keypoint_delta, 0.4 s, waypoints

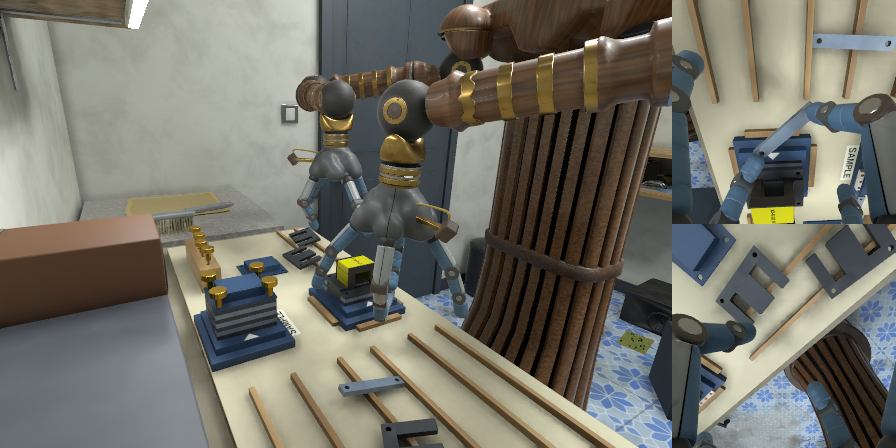R 3 276 891, 0 100 0, 88 0 48, 89, tips 0 -54 179, 146 0 157, 0 54 179, -146 0 157. L 87 292 547, -4 100 1, -30 -1 -95, 75, tips 0 47 179, 115 0 177, 0 -48 179, -116 0 177. Camera 391, 1 31 95, 100 -2 0

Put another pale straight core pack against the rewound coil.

R500500500504499502496499498t500500500i500500501m500501500r501500499 L477496567465500554541499462t500488496i500500499m500517494r500500500
